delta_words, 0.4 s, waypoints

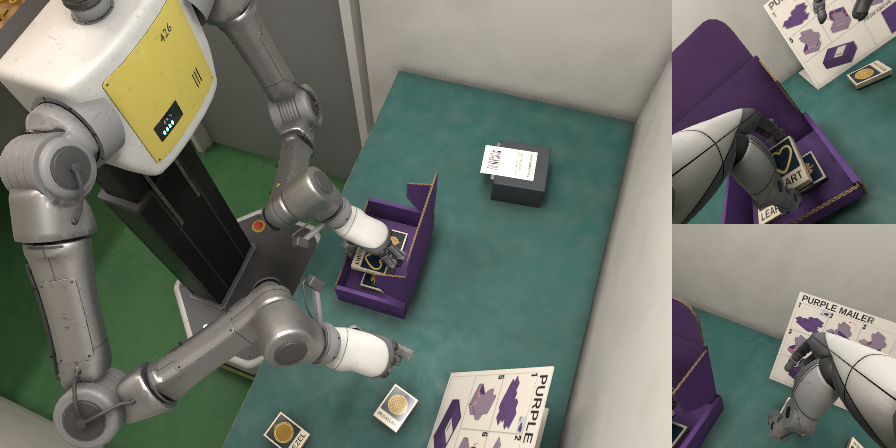R -50 996 294, 14 94 31, 92 -1 -39, 42, tips 12 11 130, 16 91 132, 7 47 80, -11 43 71. L -70 1094 502, 0 100 0, -94 0 33, 70, tips 11 -7 134, 26 -93 136, 7 -94 135, -11 -47 60. Base. Camera 1188, -12 87 47, 99 13 0

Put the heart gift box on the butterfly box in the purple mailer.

R right 0 open 1t499499500i500500500m500500500r500500500 L right 5 down 44 near 2 tipaway 0 close 15t499489500i500505500m500507499r500500500
